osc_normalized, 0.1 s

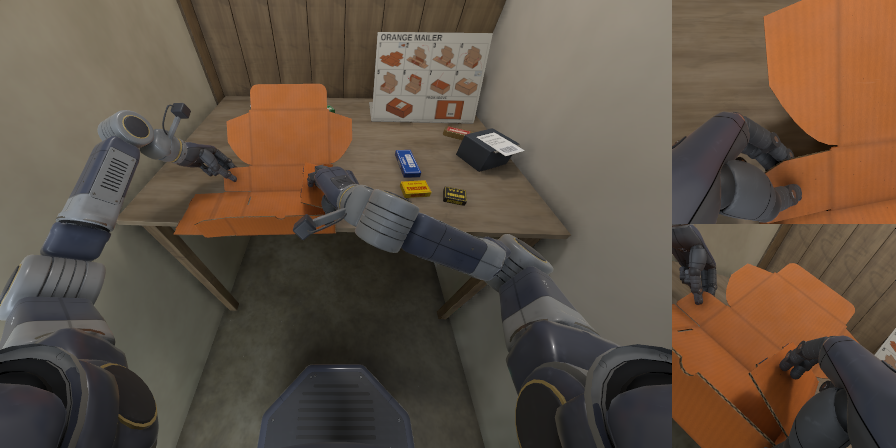R 476 35 88, 39 25 -89, 83 32 46, 81, tips 15 -1 124, 24 95 125, 7 94 125, -10 41 66, -22 40 59. L 633 299 38, -9 -61 -79, -96 -15 23, 4, tips 15 -37 125, 24 -58 126, 7 -52 126, -9 -40 66, -21 -39 60. Base. Head 0 50. Camera 110 1 444, 64 0 -77, 0 -100 0

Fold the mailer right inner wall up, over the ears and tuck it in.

[0.000, 0.000, 0.000, 0.000, 0.000, 0.000, -0.64, 0.000, 0.000, 0.000, 0.000, 0.000, 0.000, 0.000, 0.000, 0.000, 0.000, 0.000, 0.000, 0.000, 0.000, 0.000, 0.000, 0.000, 0.000, 0.000, 0.000, 0.000, 1.00, 0.012, -0.077, -0.048, -0.007, 0.042, -0.020, -0.004, 0.036, -0.023, 0.002, 0.003, -0.007, 0.003, 0.000, -0.007, 0.000, 0.000, 0.000, 0.000, 0.000]
